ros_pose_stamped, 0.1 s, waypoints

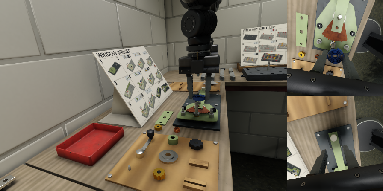R 456 -189 979, 0 -1 -100, -98 -20 0, 40. L 395 66 961, 0 0 -100, -98 -21 0, 38. Base. Camera 236 549 1126, 59 -75 -29, -80 -59 -11
right_pose: {position: {x: 0.4563, y: -0.1888, z: 0.9793}, orientation: {x: 0.774, y: -0.633, z: 0.002, w: 0.003}}
right_gripper: {position: 0.0402}
left_pose: {position: {x: 0.3954, y: 0.0660, z: 0.9607}, orientation: {x: 0.776, y: -0.630, z: 0.001, w: 0.001}}
left_gripper: {position: 0.0379}
base: {forward: 0.0000, left: 0.0000, turn_left: 0.000}

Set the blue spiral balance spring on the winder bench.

right_pose: {position: {x: 0.4472, y: -0.1408, z: 0.9599}, orientation: {x: 0.778, y: -0.629, z: 0.000, w: 0.001}}
left_pose: {position: {x: 0.3812, y: 0.1129, z: 0.9361}, orientation: {x: 0.776, y: -0.631, z: -0.002, w: -0.002}}
left_gripper: {position: 0.0000}
